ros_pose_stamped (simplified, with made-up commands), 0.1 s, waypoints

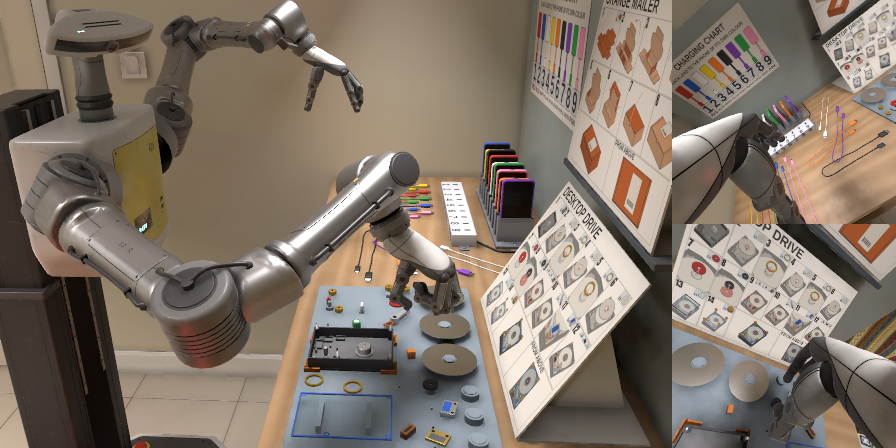R 655 -223 135, -8 2 -100, 96 -27 -8, 19, tips 15 25 123, 18 73 123, 7 47 80, -11 44 71. L 452 418 334, 0 0 -100, -100 0 0, 104, tips 9 10 133, 25 -112 135, 6 -113 135, -11 -113 131. Base. Camera 605 -1133 662, -9 92 -38, 100 9 -2
right_pose: {position: {x: 0.6546, y: -0.2234, z: 0.1351}, orientation: {x: -0.797, y: -0.603, z: 0.027, w: 0.033}}
right_gripper: {position: 0.0190}
right_thumb: {thumb_x: 0.0153, thumb_y: 0.0246, thumb_z: 0.1234}
right_index: {index_x: 0.0179, index_y: 0.0730, index_z: 0.1229}
right_middle: {middle_x: 0.0065, middle_y: 0.0466, middle_z: 0.0800}
right_ring: {ring_x: -0.0107, ring_y: 0.0436, ring_z: 0.0709}
left_pose: {position: {x: 0.4518, y: 0.4178, z: 0.3341}, orientation: {x: -0.707, y: 0.707, z: -0.002, w: 0.001}}
left_gripper: {position: 0.1037}
left_thumb: {thumb_x: 0.0088, thumb_y: 0.0099, thumb_z: 0.1331}
left_index: {index_x: 0.0249, index_y: -0.1125, index_z: 0.1348}
left_middle: {middle_x: 0.0065, middle_y: -0.1126, middle_z: 0.1353}
left_ring: {ring_x: -0.0114, ring_y: -0.1133, ring_z: 0.1313}
base: {forward: 0.0000, left: 0.0000, turn_left: 0.000}

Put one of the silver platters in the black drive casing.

right_pose: {position: {x: 0.6697, y: -0.2202, z: 0.1213}, orientation: {x: -0.793, y: -0.608, z: 0.023, w: 0.028}}
right_gripper: {position: 0.0195}
right_thumb: {thumb_x: 0.0156, thumb_y: 0.0258, thumb_z: 0.1218}
right_index: {index_x: 0.0175, index_y: 0.0748, index_z: 0.1234}
right_middle: {middle_x: 0.0065, middle_y: 0.0466, middle_z: 0.0805}
right_ring: {ring_x: -0.0108, ring_y: 0.0436, ring_z: 0.0708}
left_pose: {position: {x: 0.4520, y: 0.4175, z: 0.3346}, orientation: {x: -0.707, y: 0.707, z: -0.001, w: 0.000}}
base: {forward: 0.0003, left: -0.0005, turn_left: 0.000}
